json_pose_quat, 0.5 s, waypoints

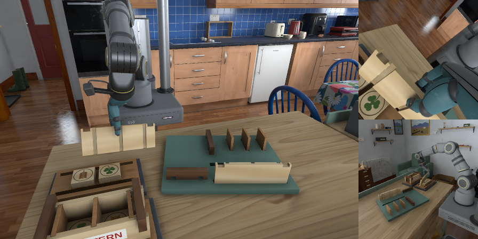R 460 -94 146, 25 -4 -97, -96 -17 -24, 7, tips 13 30 104, 17 49 105, 4 50 105. Base. Camera 1011 -69 444, -86 24 -45, 27 96 0
{"arm": {"position": [0.460, -0.094, 0.146], "rotation": [0.065, -0.756, 0.642, -0.110], "gripper": 0.007, "thumb": [0.013, 0.030, 0.104], "index": [0.017, 0.049, 0.105], "middle": [0.004, 0.050, 0.105]}, "base": [0.000, 0.000, 0.000]}

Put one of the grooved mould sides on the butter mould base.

{"arm": {"position": [0.442, -0.167, 0.116], "rotation": [0.058, -0.702, 0.699, -0.124], "gripper": 0.000, "thumb": [0.014, 0.041, 0.100], "index": [0.017, 0.041, 0.102], "middle": [0.004, 0.045, 0.103]}}
